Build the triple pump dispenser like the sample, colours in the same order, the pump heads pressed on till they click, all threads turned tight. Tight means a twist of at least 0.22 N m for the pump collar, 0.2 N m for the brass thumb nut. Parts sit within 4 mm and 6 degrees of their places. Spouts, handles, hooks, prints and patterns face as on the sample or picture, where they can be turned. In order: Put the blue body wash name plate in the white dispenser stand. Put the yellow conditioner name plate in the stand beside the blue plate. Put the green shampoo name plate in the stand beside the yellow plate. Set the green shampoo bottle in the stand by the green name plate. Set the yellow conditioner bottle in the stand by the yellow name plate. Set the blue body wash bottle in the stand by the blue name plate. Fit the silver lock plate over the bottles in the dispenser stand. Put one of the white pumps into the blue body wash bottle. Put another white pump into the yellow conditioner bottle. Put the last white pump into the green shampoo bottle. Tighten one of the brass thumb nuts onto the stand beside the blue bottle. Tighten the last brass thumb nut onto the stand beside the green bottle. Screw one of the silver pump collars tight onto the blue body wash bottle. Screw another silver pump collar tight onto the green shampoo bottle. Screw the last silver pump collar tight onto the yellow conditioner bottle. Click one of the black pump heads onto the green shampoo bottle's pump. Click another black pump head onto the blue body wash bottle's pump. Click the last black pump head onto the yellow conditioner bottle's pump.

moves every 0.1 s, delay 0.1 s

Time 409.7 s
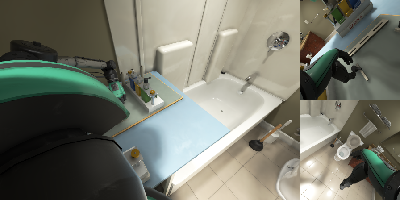C543 R650515218500600499575501566096t515488623i521606624m504606625r487607622l472604602e606531155 L452629373500600501458499591031t515476624i524431625m507430626r490459566l479461559e422541329 E550542

L501506500500499499500
L501513500500498499500
L501514500
L500511500
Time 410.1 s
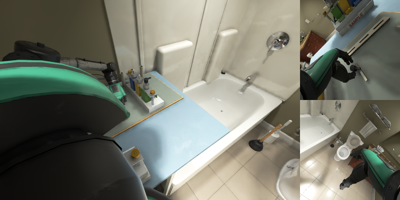C543 R650515218500600499575501566096t515488623i521606624m504606625r487607622l472604602e606531155 L452632373500600501456499590031t515476624i524431625m507430626r490459566l479461559e423542330 E550542

L500506500
hold
hold
Lt500497500i500502500m500504499
Lt500495500i500504500m500506499
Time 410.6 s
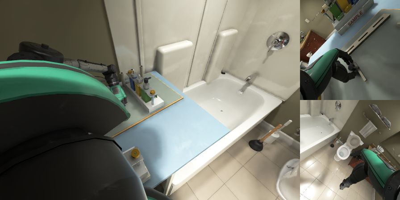C543 R650515218500600499575501566096t515488623i521606624m504606625r487607622l472604602e606531155 L452635373500600501456499590031t515476624i524431625m507430626r490459566l479461559e425543331 E550542

Li500504500m500505500
Lt500496500i500504500m500504500
Lt500496500i500504500m500504500
Lt500496500i500499500m500505500
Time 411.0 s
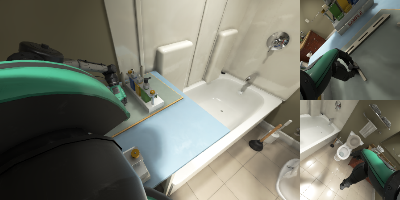C543 R650515218500600499575501566096t515488623i521606624m504606625r487607622l472604602e606531155 L452635373500600501456499590020t515471624i524435625m507437625r490459566l479461559e424543331 E550542

Lt500499500i499501500m499500500
Lt500494498i499504499m500502498r500500499l500500499
Lt501487496i499507498m500506497r500500497l500500497
Lt501484495i499508498m500508497
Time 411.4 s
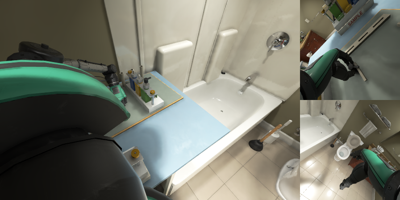C543 R650515218500600499575501566096t515488623i521606624m504606625r487607622l472604602e606531155 L452635373500600501456499590017t515469624i524436625m506437625r490459565l479461559e424543331 E550542

Lt501489496i499507498m499507497r500500497l501499497
Lt500492498i499506499m499506498r500500497
L500500500l501499498
Lr500500497l500500498
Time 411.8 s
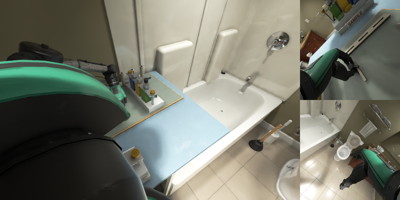C543 R650515218500600499575501566096t515488623i521606624m504606625r487607622l472604602e606531155 L452635373500600501456499590016t515468624i523436625m506438625r490459561l479460555e424543331 E550542

Ll500500498
L500498500
L500489501500498500500t500491497i500505498m500505498r500499498l500499498
L500479502500496500500
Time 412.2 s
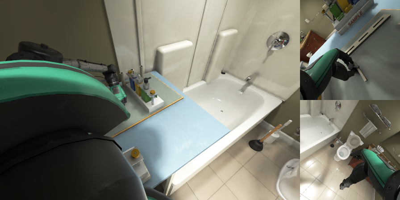C543 R650515218500600499575501566096t515488623i521606624m504606625r487607622l472604602e606531155 L452634373500600501456499590016t515469624i523437626m506438625r490460559l479459553e424542331 E550542

L502473504500491500500
L503472505500485500500i499504499r500499499
L504476507500482500500
L504481507500481500500
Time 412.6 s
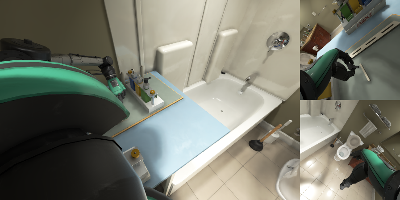C543 R650515218500600499575501566096t515488623i521606624m504606625r487607622l472604602e606531155 L453623375500600501442499581016t515469624i524437625m506438625r490458557l478459552e420539327 E550542

L504484508500481500500r499499499e490498492
L504486508500481500500
L504487508500481499500
L503488507500481499500
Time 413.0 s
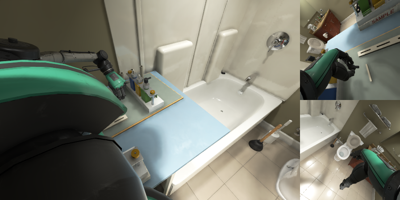C543 R650515218500600499575501566096t515488623i521606624m504606625r487607622l472604602e606531155 L455616378500600501421499561016t515469624i524437625m506438625r490457556l478459551e416537324 E550542

L504489507500481500500
L504490507500481500500
L504490507500482500500
L504491507500482500500
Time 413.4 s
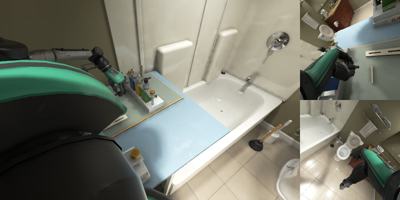C543 R650515218500600499575501566096t515488623i521606624m504606625r487607622l472604602e606531155 L456611382500600501407499536016t515469624i524437625m506438625r490457556l478459551e413535320 E550542

L504491507500481500500
L503492508500481499500
L503492508501481499500
L504492507501481500500
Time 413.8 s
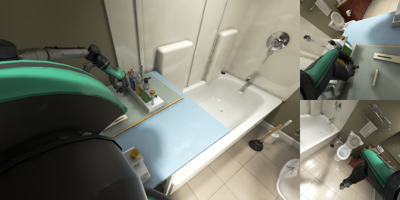C543 R650515218500600499575501566096t515488623i521606624m504606625r487607622l472604602e606531155 L458608385500600501400500508016t515469624i524437625m506438625r490457556l478459551e410533317 E550542

L504492507500481500500
L504493507500481500500
L504493508500481500500
L504493507500482500500
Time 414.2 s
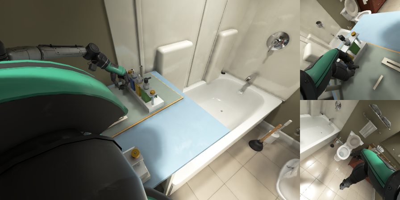C543 R650515218500600499575501566096t515488623i521606624m504606625r487607622l472604602e606531155 L460604388500600501402500479016t515469624i524437625m506438625r490457556l478459551e408531313 E550542

L503494507500482500500
L504494507501481500500
L504494508501481500500
L504493507500481500500
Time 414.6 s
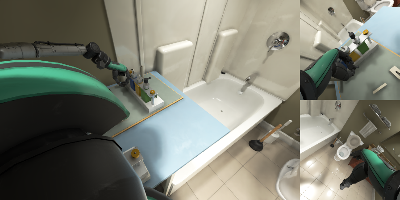C543 R650515218500600499575501566096t515488623i521606624m504606625r487607622l472604602e606531155 L461602392500600502412500453016t515469624i524437625m506438625r490457556l478459551e407527310 E550542

L504493507500481500500
L504494507500481500500
L504495508500481500500
L503495508500481500500
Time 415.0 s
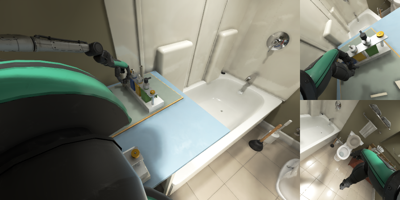C543 R650515218500600499575501566096t515488623i521606624m504606625r487607622l472604602e606531155 L463599395499600502429501430016t515469624i524437625m506438625r490457556l478459551e408521310 E550542

L503494507500481500500
L504494507500481500500
L505494507500481500500t499491498
L504494508500480499500e513484506
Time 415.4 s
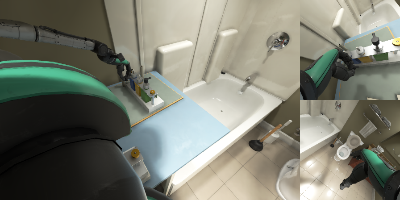C543 R650515218500600499575501566096t515488623i521606624m504606625r487607622l472604602e606531155 L465596398499600501451501413016t515469624i524437625m506438625r490457556l478459551e413513312 E550542

L504495508500480499500e511489506
L503494508501481500500e508494506
L504494507501481500500
L504494507500480500500
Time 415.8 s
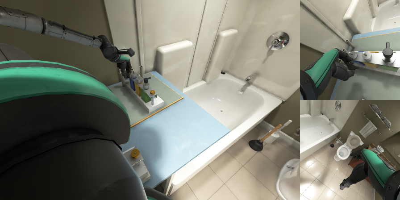C543 R650515218500600499575501566096t515488623i521606624m504606625r487607622l472604602e606531155 L467594402499600502477502403016t514469624i524437625m506438625r490457556l478459551e418508315 E550542

L504495507500480500500
L504494508500481500500
L504495508500481500500
L503495508500481500500
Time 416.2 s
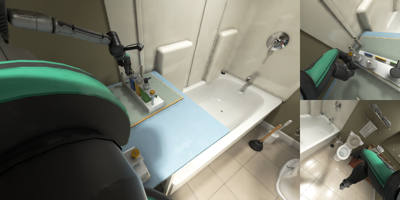C543 R650515218500600499575501566096t515488623i521606624m504606625r487607622l472604602e606531155 L468592405499600501506501400016t514469624i524437625m506438625r490457556l478459551e420510319 E550542

L503495507500481500500t502491498
L504494507500481500500
L504494507500481500500
L504495508500481500500t501489497i499506499m500507498e508519514
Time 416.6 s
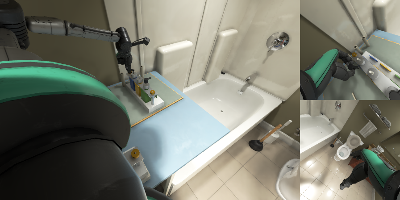C543 R650515218500600499575501566096t515488623i521606624m504606625r487607622l472604602e606531155 L470589408499600501535502406016t515469624i524437625m506438625r490457556l478459551e422516324 E550542

L504495508500481500500
L505495508500482501500t501488496i499506498
L503496507500483501500e507559515
Re502501501 L501497506500484500500t501486496i499506498m500507497e514575512
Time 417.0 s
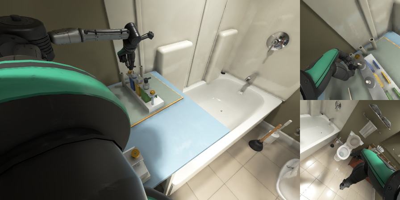C543 R650515218500600499575501566096t515488623i521606624m504606625r487607622l472604602e606531155 L472587412499600501559502419016t515469624i524438625m506439625r490457556l478459551e425528331 E550542

L501498506500483500500t501485495i499507498m500508496e524567511
L507496507500483500500t501484495m500509496
L507499506500484501500
L507499506500484501500
